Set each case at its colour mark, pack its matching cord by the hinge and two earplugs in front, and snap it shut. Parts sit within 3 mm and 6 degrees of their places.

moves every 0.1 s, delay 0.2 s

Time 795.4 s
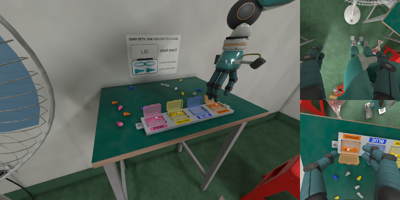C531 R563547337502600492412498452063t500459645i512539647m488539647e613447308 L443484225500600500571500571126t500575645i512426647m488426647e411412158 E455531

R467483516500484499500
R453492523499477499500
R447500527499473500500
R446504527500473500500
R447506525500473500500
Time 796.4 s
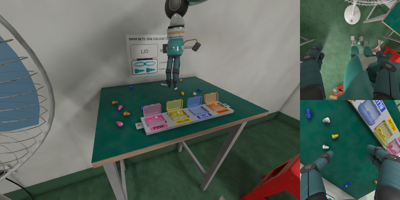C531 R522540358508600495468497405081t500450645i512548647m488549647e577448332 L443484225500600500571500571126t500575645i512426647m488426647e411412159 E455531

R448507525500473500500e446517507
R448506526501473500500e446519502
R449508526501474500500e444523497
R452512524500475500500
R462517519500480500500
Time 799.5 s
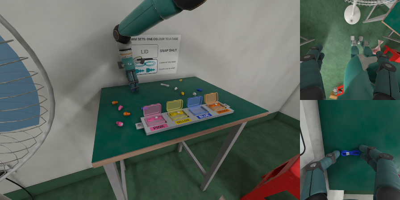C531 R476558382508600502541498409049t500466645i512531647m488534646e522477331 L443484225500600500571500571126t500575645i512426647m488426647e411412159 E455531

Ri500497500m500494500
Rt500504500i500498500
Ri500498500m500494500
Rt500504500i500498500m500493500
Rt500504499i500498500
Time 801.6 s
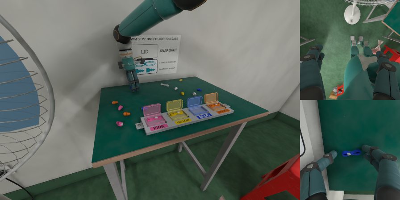C531 R476558382509600502541498409065t500458645i512537646m488543646e522477331 L443484225500600500571500571126t500575645i512426647m488426647e411412158 E455531

Rt500511499i500493500m500491500
R500500500t500517498i500488499m500487499
R500499500500497500500t500516498i500491499m500487499
R501499500500491500500t500494501i500507501m500501500
R502500501500487500500t500488501i500510501
R502501501500485500500t500487501m500507501
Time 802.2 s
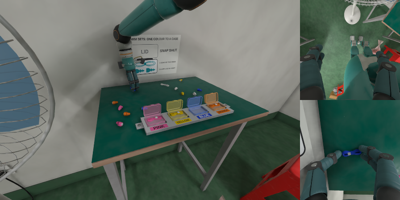C531 R476558382509600502543498410041t500472644i512528646m488532646e522477332 L443484225500600500571500571126t500575645i512426647m488426647e411412158 E455531

R502501500500488500500t500495500m500503500
R501501500e500497500
R500502500e497499499
Re497500499
hold
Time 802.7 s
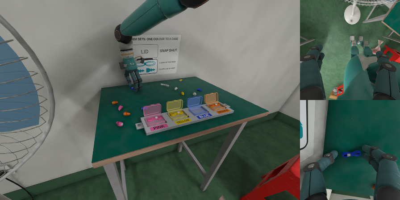C531 R477558382508600504560498420060t500460645i512538647m488538646e524476333 L443484225500600500571500571126t500575645i512426647m488426647e411412158 E455531

hold
R501496500t500501500
R501490500
R500480501
R499476500
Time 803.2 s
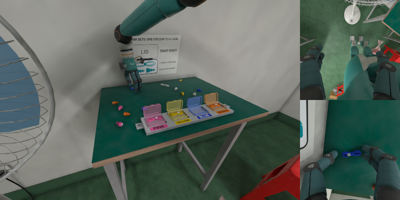C531 R477558382508600504560498420060t500460645i512538647m488538646e524475332 L443484225500600500571500571126t500575645i512426647m488426647e411412158 E455531

R500483500
hold
R500500500
hold
R500502500500498500500
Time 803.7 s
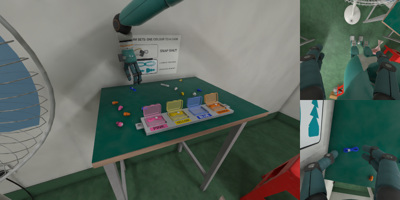C531 R477549382508600504560498420060t500461645i512538647m488538646e526470334 L443484225500600500571500571126t500575645i512426647m488426647e411412158 E455531

R501512500500490499500
R502522499499484499500
R501522499499488500500
R501516500
R500508500
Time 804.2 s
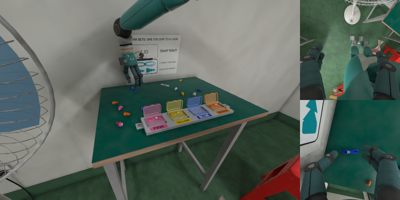C531 R477554382508600504570497428060t500461645i512538647m488538646e526473333 L443484225500600500571500571126t500575645i512426647m488426647e411412158 E455531

hold
Rt500499500
hold
Rt500504500i500496500m500496500
R501501500i500495500m500490500
R501500500i500495500m500494500
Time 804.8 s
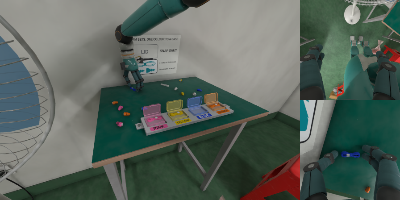C531 R477558382507600505572498431059t500461645i512538647m488538646e526476333 L443484225500600500571500571126t500575645i512426647m488426647e411412158 E455531

Rt500505500i500495500m500495500
Ri500495500m500496500
Rt500505500i500495500
Rt500502500i500499500m500499500
Rt500505499i500498499m500497499
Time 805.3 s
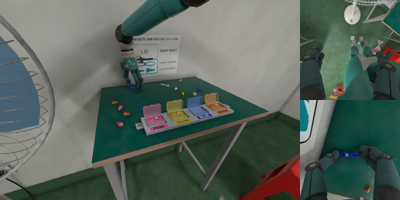C531 R477558382508600505573498431049t500465645i512531647m488531646e526475333 L443484225500600500571500571126t500575645i512426647m488426647e411412158 E455531

R500501500500499500500m500496499
Rt500506499i500497499m500494499
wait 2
Rm500494499
Ri500499500
hold
R500499500
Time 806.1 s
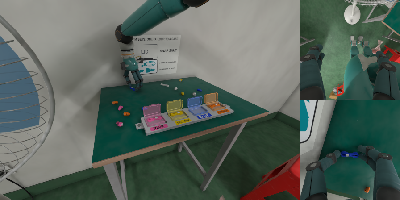C531 R477558382508600505573498432044t500468645i512526646m488531646e526475333 L443484225500600500571500571126t500575645i512426647m488426647e411412158 E455531

R500493499500501500500
R502486498500502500500
R510481492500509500500e517477507
R520480485500517500500
R530481477500526500500
R537484471500532500500i500499500m500494499
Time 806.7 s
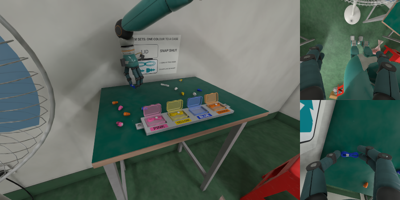C531 R479553381508600504569498428043t500468645i512526645m488530646e530470335 L443484225500600500571500571126t500575645i512426647m488426647e411412158 E455531

R540486468500534500500e547472503
R541488468500535500500t500504499e545475499
R541490467499535500500m500494499e545479496
R541490468499535500500e545482493
R541491468499535500500t500504500e545485490
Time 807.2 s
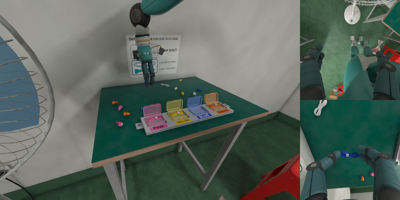C531 R499545366509600500519499402042t500468645i512525645m488530646e554454337 L443484225500600500571500571126t500575645i512426647m488426647e411412158 E455531

R540489468500535500500
R541489468500535500500
R541491468499535499500
R541491468499535499500
R541494469500535500500
